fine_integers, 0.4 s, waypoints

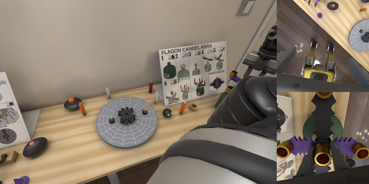R 44 -729 974, 0 0 -100, -98 21 0, 30. L 399 64 1299, 0 0 -100, 0 -100 0, 110. Base. Head -48 41. Camera 96 -63 1318, 50 -56 -66, -74 -67 0
4398,-72872,97409,-19690,24466,21,3047,39897,6374,129881,31414,26,14,11000,0,0,0,-8375,7191

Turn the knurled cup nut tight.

4540,-72879,97409,-7262,30564,30,2038,39932,6383,129857,31411,27,19,11000,-14,-1,3,-8371,7188
